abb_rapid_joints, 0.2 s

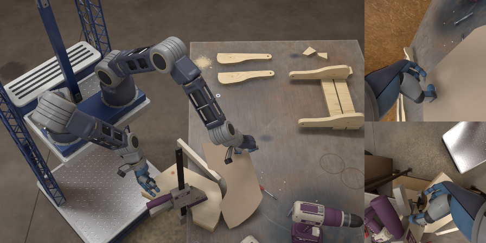R joints 25 42 46 136 53 -37 123, 650 -59 122, 92 7 -38, -38 -3 -93, 42, tips 13 2 104, 13 77 105, 5 37 62, -9 34 56. L joints 13 47 9 89 116 -46 -88, 769 300 135, -19 11 -98, -56 -83 1, 16, tips 15 -19 91, 15 -57 92, 6 -38 54, -8 -36 48. Torso joints 650. Camera 1280 -451 1460, -47 41 -79, 69 72 -4
T_ROB_R: MoveAbsJ [25.3,42.3,46.3,136.4,53.4,-36.8,123.1], vmax, fine, tool0;
T_ROB_R: g_MoveTo 42.0;
T_ROB_R: Set_thumb [12.8,2.1,104.2];
T_ROB_R: Set_index [12.9,76.5,105.0];
T_ROB_R: Set_middle [5.0,36.8,62.4];
T_ROB_R: Set_ring [-8.5,33.7,55.5];
T_ROB_L: MoveAbsJ [12.8,47.3,9.2,89.2,115.6,-46.2,-88.1], vmax, fine, tool0;
T_ROB_L: g_MoveTo 15.9;
T_ROB_L: Set_thumb [14.6,-18.9,91.5];
T_ROB_L: Set_index [15.0,-57.2,91.9];
T_ROB_L: Set_middle [5.6,-37.7,53.6];
T_ROB_L: Set_ring [-8.2,-36.0,47.7];
Set_torso [650.1];

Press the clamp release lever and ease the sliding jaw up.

T_ROB_R: MoveAbsJ [25.3,42.3,46.3,136.4,53.3,-36.9,123.1], vmax, fine, tool0;
T_ROB_R: g_MoveTo 41.8;
T_ROB_R: Set_thumb [12.8,2.2,104.2];
T_ROB_R: Set_index [13.0,76.7,105.0];
T_ROB_R: Set_middle [5.0,36.7,61.7];
T_ROB_R: Set_ring [-8.5,33.7,55.6];
T_ROB_L: MoveAbsJ [11.4,45.7,9.4,91.1,117.8,-49.7,-85.3], vmax, fine, tool0;
T_ROB_L: g_MoveTo 1.0;
T_ROB_L: Set_thumb [14.9,-31.5,86.1];
T_ROB_L: Set_index [17.0,-44.5,85.8];
T_ROB_L: Set_middle [5.6,-37.3,53.8];
T_ROB_L: Set_ring [-8.2,-36.0,47.6];
